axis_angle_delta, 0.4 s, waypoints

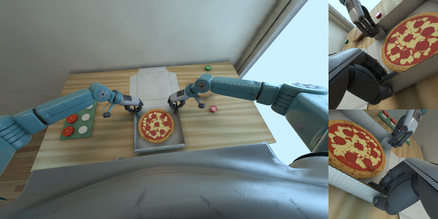R 427 -110 846, 0 0 -100, 22 98 0, 9, tips 15 32 122, 21 56 123, 5 56 123. L 428 119 847, 0 0 -100, -22 98 0, 10, tips 15 -33 122, 21 -57 123, 5 -58 123. Base. Camera 110 -7 1415, 47 -5 -88, -11 -99 0

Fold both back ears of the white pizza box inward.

right position: -0.1 -0.1 0.1; rotation: 0.08 0.03 1.00 6.0; gripper: 0.0; thumb: 0.1 1.1 -0.2; index: 0.0 -0.5 0.0; middle: 0.0 -0.5 0.0
left position: -0.1 0.1 0.1; rotation: 0.01 0.03 -1.00 5.6; gripper: 0.0; thumb: 0.2 -1.3 -0.3; index: -0.1 0.6 -0.1; middle: 0.0 0.5 0.0
